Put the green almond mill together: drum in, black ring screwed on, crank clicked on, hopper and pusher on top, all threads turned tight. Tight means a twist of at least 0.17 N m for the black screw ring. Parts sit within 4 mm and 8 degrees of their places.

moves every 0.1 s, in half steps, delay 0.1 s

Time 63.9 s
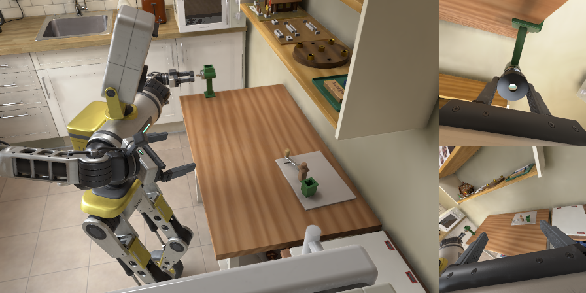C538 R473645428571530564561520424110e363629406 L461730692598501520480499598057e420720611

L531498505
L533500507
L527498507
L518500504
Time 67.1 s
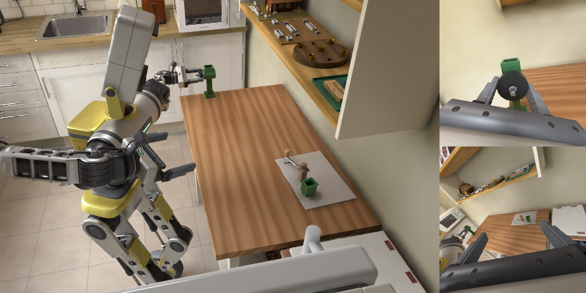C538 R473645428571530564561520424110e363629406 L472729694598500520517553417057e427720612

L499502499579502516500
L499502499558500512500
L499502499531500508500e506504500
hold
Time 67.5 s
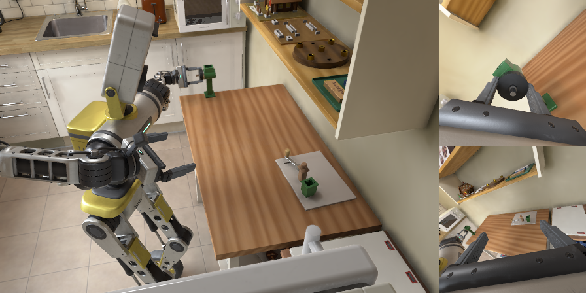C538 R473645428571530564561520424110e363629406 L472729694598500520509589456057e427720612

hold
hold
L500500500500500500500
hold
hold
hold
L500500500500500500512
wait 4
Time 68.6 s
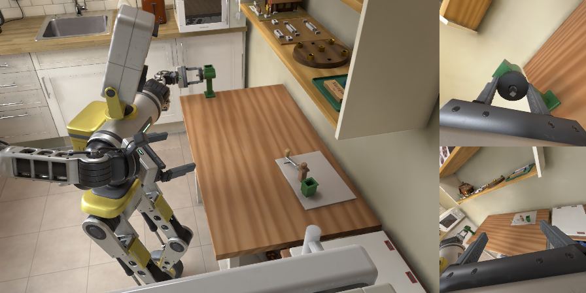C538 R473645428571530564561520424110e363629406 L472729694598500520509590458057e427720612

hold
L500500500490500499500
L499502499472500495500
L499502499449500489500
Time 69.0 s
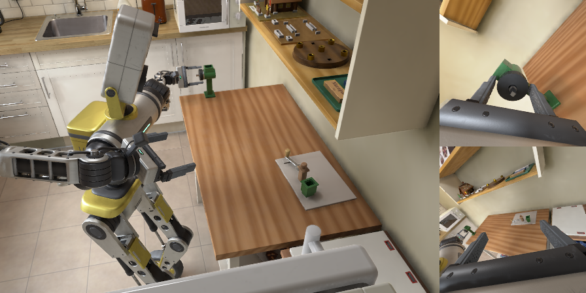C538 R473645428571530564561520424110e363629406 L472729694598500520509588453069e427720612

L500500500423500484500
L500500500406500481500
L500500500399500480500e503498503
L500500500398500479500
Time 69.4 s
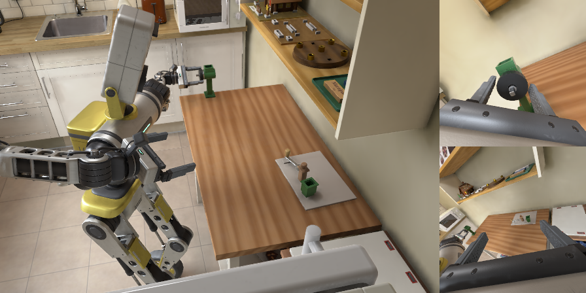C538 R473645428571530564561520424110e363629406 L472729694598501520518545412069e427720612

L500500500398500479500
L500502500399500480500
L500500500399500480500e501500501
L500500500399500480500
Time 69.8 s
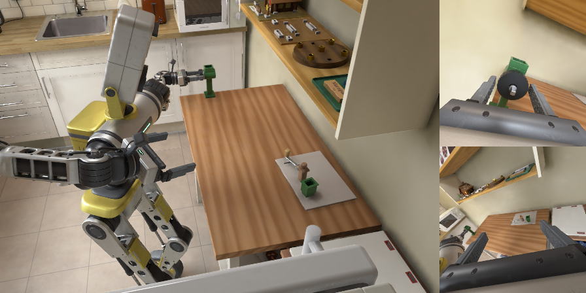C538 R473645428571530564561520424110e363629406 L472729694598500520519469407069e426720612

L500498500398500479500
L500500500397500480500
L500500500398500481500e503502500
L500500500399500480500
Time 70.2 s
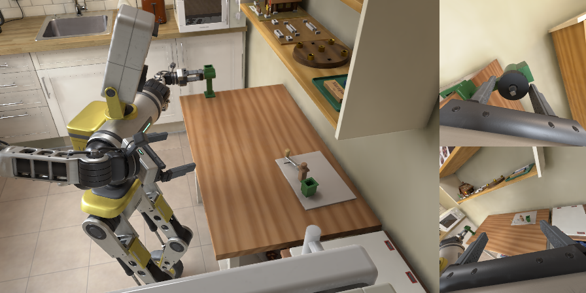C538 R473645428571529564561520424110e363629406 L472729694598501520510411455069e426720612

L500498500398500479500
L500500500398500479500
L500502500399500480500
L500502500399500480500e503502500
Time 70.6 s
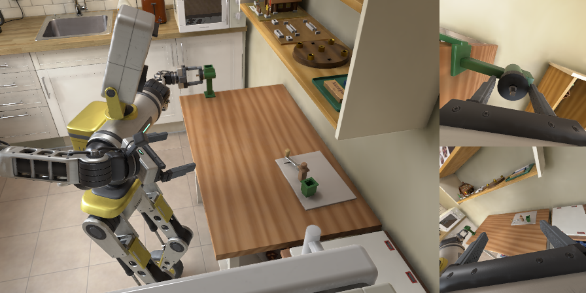C538 R473645428571529564561520424110e363629406 L472729694598500520494404528069e426720612

L500500500398500481500
L500498500398500481500
L500500500399500480500
L500500500398500479500e504498499
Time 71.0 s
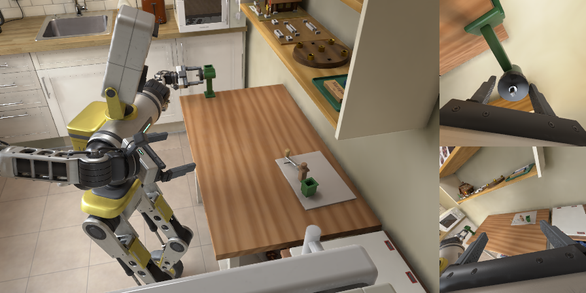C538 R473645428571529564561520424110e363630406 L472729694598501520483452586069e425720612

L500500500398500479500
L500500500406500481500
L499502499426500487500
L500500500450500491500
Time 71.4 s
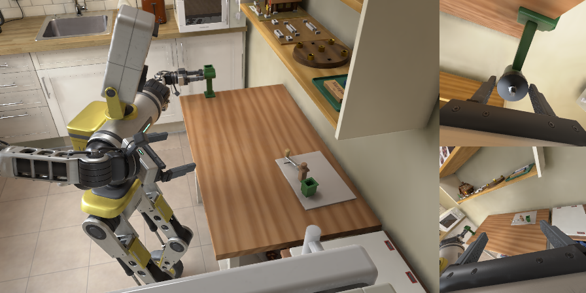C538 R473645428571530564561520424110e363629406 L472729694598500520481522596069e425720612

L500498500476500496500
L500498500493500499500
L500500500
L500502500500500500484
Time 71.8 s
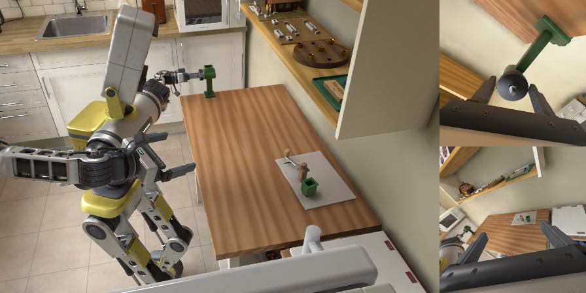C538 R473645428571530564561520424110e363629406 L472729694598501520482538591069e425720612

hold
L500500500
hold
L500500500510500501494
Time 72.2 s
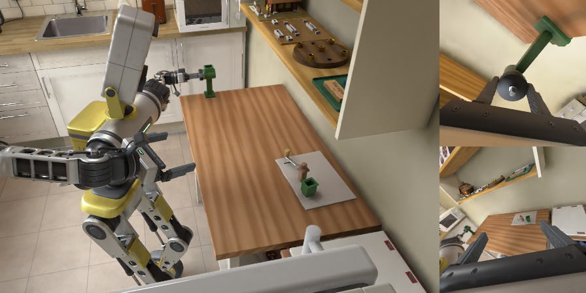C538 R473645428571529564561520424110e363629406 L472729694598501520482538591058e425720612

L500500500528500505500
L500500500551500511500
L500500500578500515500e508502500
L500500500594500519500
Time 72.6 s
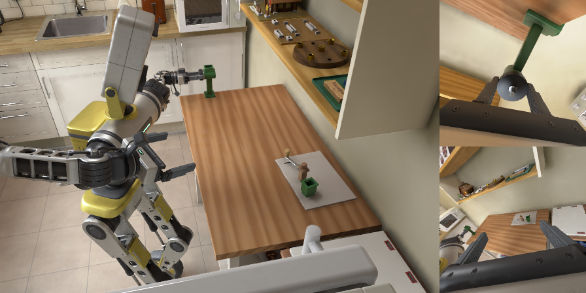C538 R473645428571530564561520424110e363629406 L472729694598501520480501598058e426720612

L501500499601500520500
L501500499601500520500
L501500499601500520500
L501500499602502521500e507498498
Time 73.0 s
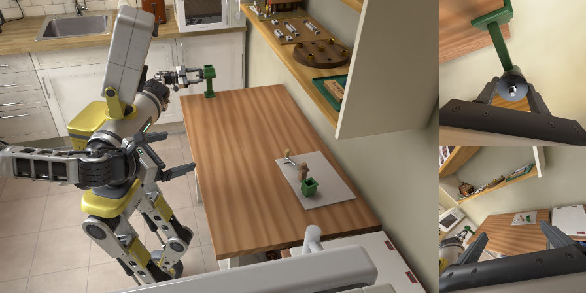C538 R473645429571530564561520424110e363629406 L472729695598501520486432572058e426720612

L500500497602502521500
L501500496601502520500
L501502496601502520500
L501502496602502521500
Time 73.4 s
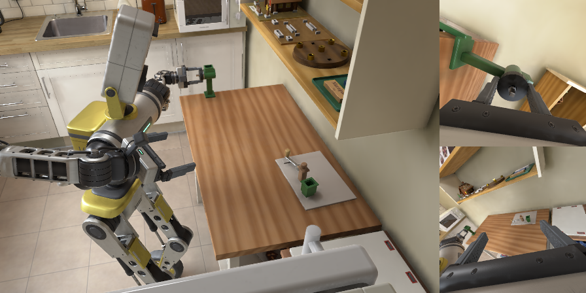C538 R473645429571530564561520424110e363629406 L472729695598500520499400504058e426720612

L501502496602502521500
L501502496602502521500e506502500
L501504496602502521500
L501504496601502520500
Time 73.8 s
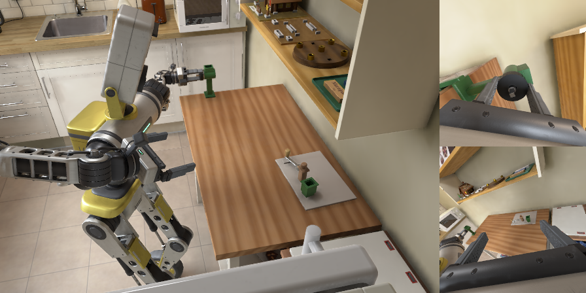C538 R473645428571530564561520424110e363629406 L472729695598500520514426434058e427720612

L501504496599502521500
L503506497602502521500
L501506499602502521500e506498500
L501506499599500521500
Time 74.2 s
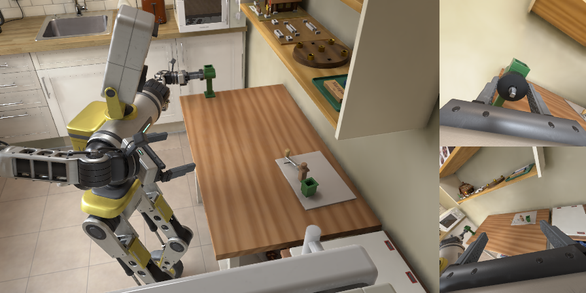C538 R473645428571529564561520424110e363629406 L472729694598500520520495402058e427720612

L501506499599500521500
L501506499602500521500
L500506500602500521500
L500506500592500520500e504498501
